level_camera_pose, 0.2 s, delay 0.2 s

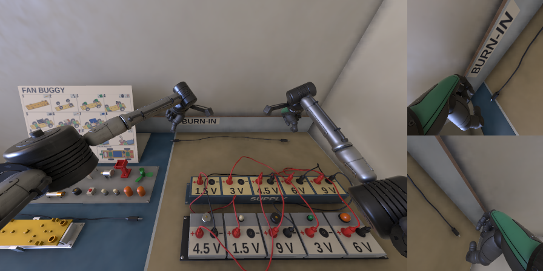R 386 390 511, 43 89 -15, 9 13 99, 16, tips 17 25 107, 17 68 108, 6 43 74, -10 41 66, -21 39 59. L -135 392 511, -45 89 -13, 3 -13 -99, 17, tips 17 -24 106, 17 -69 108, 6 -44 75, -10 -40 66, -21 -39 59. Base. Head 0 31. Camera 472, 0 65 76, 100 0 0
R596597378543589485509513599016t500500500i500500500m500500500r500500500l500500500 L466598378455589487503487401017t500500500i500500500m500500500r500500500l500500500 B500500500 E500500

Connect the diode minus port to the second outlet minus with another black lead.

R597610378539591484510512599004t501510496i502489496m500500498r500500499l500500499 L466610378458590487503487401013t500499500i500504499m500500499r499500500
